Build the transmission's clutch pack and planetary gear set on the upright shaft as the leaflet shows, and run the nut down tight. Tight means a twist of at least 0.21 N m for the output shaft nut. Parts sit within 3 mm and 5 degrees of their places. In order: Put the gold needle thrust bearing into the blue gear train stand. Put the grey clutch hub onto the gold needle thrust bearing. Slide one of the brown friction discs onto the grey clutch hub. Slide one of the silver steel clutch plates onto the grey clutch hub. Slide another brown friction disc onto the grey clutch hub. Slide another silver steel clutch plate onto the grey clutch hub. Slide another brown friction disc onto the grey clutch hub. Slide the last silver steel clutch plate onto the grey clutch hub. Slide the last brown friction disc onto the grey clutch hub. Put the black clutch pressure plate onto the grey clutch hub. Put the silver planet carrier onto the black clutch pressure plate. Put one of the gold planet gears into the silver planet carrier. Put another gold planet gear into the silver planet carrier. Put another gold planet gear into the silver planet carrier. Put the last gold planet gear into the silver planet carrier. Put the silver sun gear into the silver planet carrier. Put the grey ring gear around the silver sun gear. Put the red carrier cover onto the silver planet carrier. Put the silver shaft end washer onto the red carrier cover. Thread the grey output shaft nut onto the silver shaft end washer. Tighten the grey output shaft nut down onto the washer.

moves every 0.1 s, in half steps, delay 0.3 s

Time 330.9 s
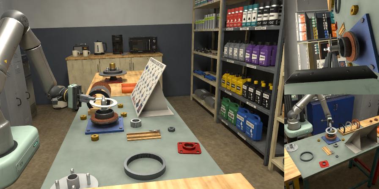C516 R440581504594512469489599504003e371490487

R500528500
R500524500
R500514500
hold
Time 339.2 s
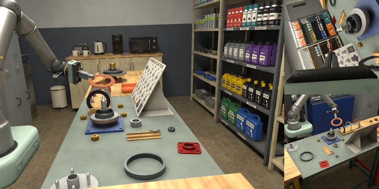C516 R437557520593522469486596525002e371479476

R506530468488500499500
R501518486494500500500
hold
hold
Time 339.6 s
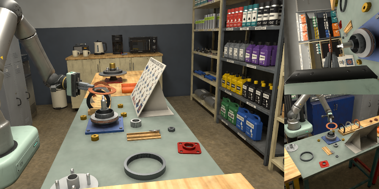C516 R440565505594513470489599506002e371480477

hold
hold
hold
R502524502
R502552502
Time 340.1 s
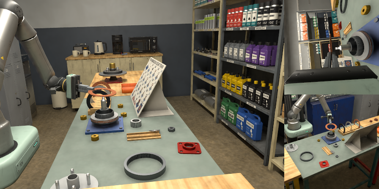C516 R440567504594512469488599504002e371481478

R502576502
R500586500
R500576500
R500556500
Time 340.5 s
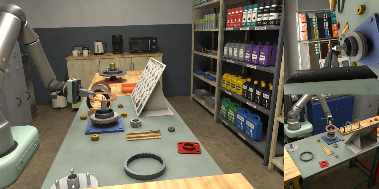C516 R440574504594512469489599504002e371485482

R500540500
R500532500
R500518500
hold
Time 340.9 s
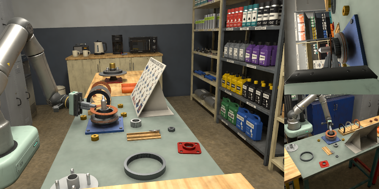C516 R440589504594512469489599504002e372497492

hold
R500500500500500500510
R500500500500500500508
hold
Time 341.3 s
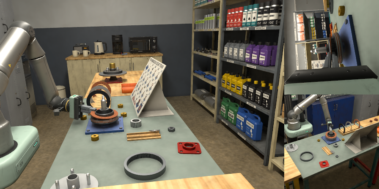C516 R440593504594512469489599504002e372500495

hold
R496500502
R484500505
R469498510
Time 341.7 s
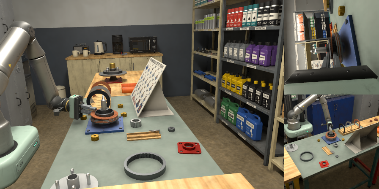C516 R440593504594512469488599504010e372500494

R465492512
R469480510
R479452509502502500500
R489426511506504502508
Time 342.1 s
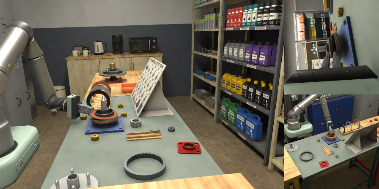C516 R435592506594512470488599504010e370500494

R493424524514506507500
R494436536523510511500
R495456542527514514500
R495474544529514514500
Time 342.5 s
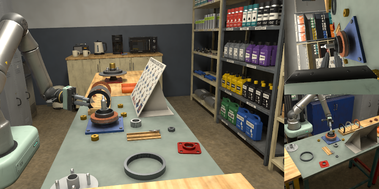C516 R431580509594515468487599508018e368493489

R495488548529514514500
R495496548529514514500
R495500548529514514500
R493500546529514514500
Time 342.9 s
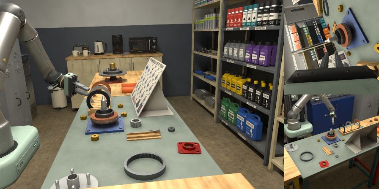C516 R430572518588531464479593530018e371484481

R495502546529514514500
R495502548531512514500
R495502550531512514500
R495500548529514514500
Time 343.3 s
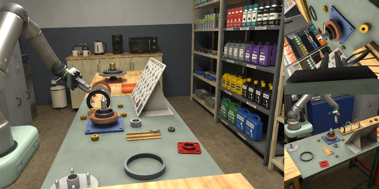C516 R429572528580548464474581552018e374484481

R495500550529514514500
R495500550531514514500
R493500550531512514500
R493498550529512516500
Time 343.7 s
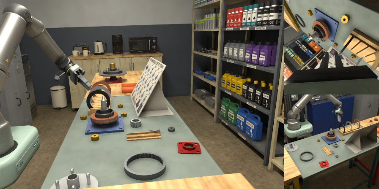C516 R428572539570564469473564572018e377485482

R495498552529514516500
R495498552531514514500
R493500552531512514500
R495500550529512514500
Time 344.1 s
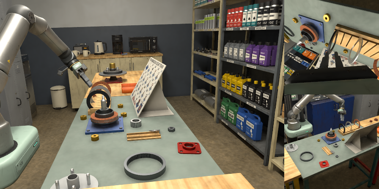C516 R426572550559577478476543587018e380486482

R495502550529514514500
R495502548529514514500
R496504540523510511500
R496508528516506507500
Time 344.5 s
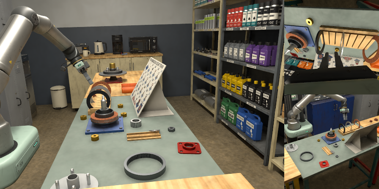C516 R425572562549587491482520596018e383487483

R497506514
R500502504502500502500
hold
hold
